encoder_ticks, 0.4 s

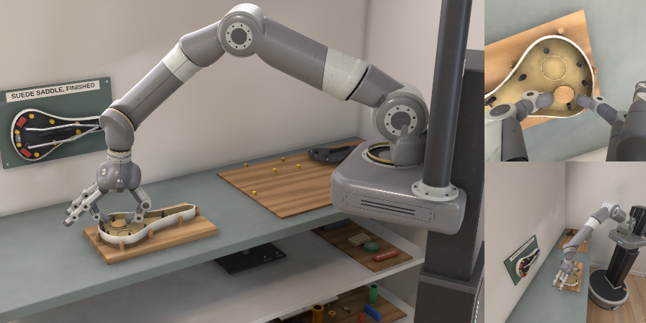R joints -18 58 -5 75 -3 49 -41, 727 185 50, 8 6 -99, 80 59 10, 38, tips 0 -32 158, 30 123 158, 0 29 160, -30 124 157. Torso joints 862. Base. Camera -241 1350 803, 42 -83 -37, -89 -46 -1
1846,2707,1988,2897,2014,2610,1578,38,0,-32,158,30,123,158,0,29,160,-30,124,157,862,0,0,2048

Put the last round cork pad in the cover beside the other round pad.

1836,2673,1974,2905,2014,2642,1564,38,0,-32,158,30,124,158,0,29,160,-30,124,157,861,0,0,2048
